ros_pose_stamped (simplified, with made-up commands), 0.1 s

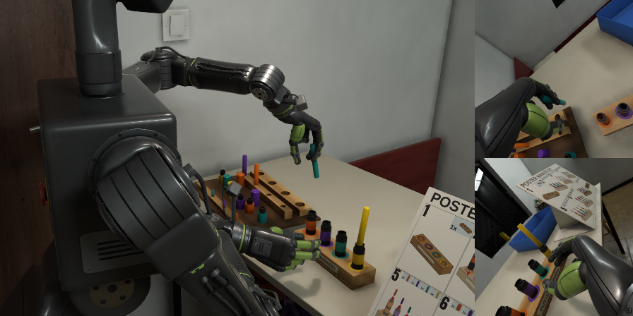R 441 86 846, 92 26 -28, 27 -96 -1, 32, tips 15 23 124, 23 70 126, 6 71 126, -10 40 66, -21 39 60. L 519 258 969, 2 -1 -100, -99 -17 -2, 27, tips 15 -27 124, 24 -69 126, 4 -69 125, -10 -41 65, -22 -39 59. Base. Camera -63 -747 1405, 35 87 -36, 93 -37 2
right_pose: {position: {x: 0.4408, y: 0.0864, z: 0.8456}, orientation: {x: -0.793, y: -0.109, z: -0.594, w: 0.085}}
right_gripper: {position: 0.0322}
right_thumb: {thumb_x: 0.0150, thumb_y: 0.0233, thumb_z: 0.1243}
right_index: {index_x: 0.0234, index_y: 0.0704, index_z: 0.1256}
right_middle: {middle_x: 0.0060, middle_y: 0.0705, middle_z: 0.1255}
right_ring: {ring_x: -0.0099, ring_y: 0.0401, ring_z: 0.0664}
right_little: {little_x: -0.0213, little_y: 0.0390, little_z: 0.0597}
left_pose: {position: {x: 0.5194, y: 0.2578, z: 0.9695}, orientation: {x: -0.765, y: 0.644, z: -0.011, w: 0.004}}
left_gripper: {position: 0.0267}
left_thumb: {thumb_x: 0.0149, thumb_y: -0.0274, thumb_z: 0.1244}
left_index: {index_x: 0.0240, index_y: -0.0688, index_z: 0.1257}
left_middle: {middle_x: 0.0042, middle_y: -0.0693, middle_z: 0.1252}
left_ring: {ring_x: -0.0097, ring_y: -0.0410, ring_z: 0.0648}
left_little: {little_x: -0.0216, little_y: -0.0395, little_z: 0.0589}
base: {forward: 0.0000, left: 0.0000, turn_left: 0.000}

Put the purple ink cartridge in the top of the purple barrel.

right_pose: {position: {x: 0.4408, y: 0.0867, z: 0.8456}, orientation: {x: -0.793, y: -0.109, z: -0.594, w: 0.085}}
right_gripper: {position: 0.0323}
right_thumb: {thumb_x: 0.0151, thumb_y: 0.0230, thumb_z: 0.1243}
right_middle: {middle_x: 0.0060, middle_y: 0.0707, middle_z: 0.1256}
right_ring: {ring_x: -0.0099, ring_y: 0.0401, ring_z: 0.0665}
right_little: {little_x: -0.0211, little_y: 0.0390, little_z: 0.0602}
left_pose: {position: {x: 0.5166, y: 0.3119, z: 0.9649}, orientation: {x: -0.765, y: 0.644, z: -0.008, w: 0.005}}
left_gripper: {position: 0.0224}
left_thumb: {thumb_x: 0.0148, thumb_y: -0.0279, thumb_z: 0.1246}
left_index: {index_x: 0.0201, index_y: -0.0680, index_z: 0.1256}
left_middle: {middle_x: 0.0065, middle_y: -0.0630, middle_z: 0.1235}
left_ring: {ring_x: -0.0097, ring_y: -0.0400, ring_z: 0.0657}
left_little: {little_x: -0.0216, little_y: -0.0395, little_z: 0.0597}
base: {forward: -0.0001, left: 0.0001, turn_left: 0.000}
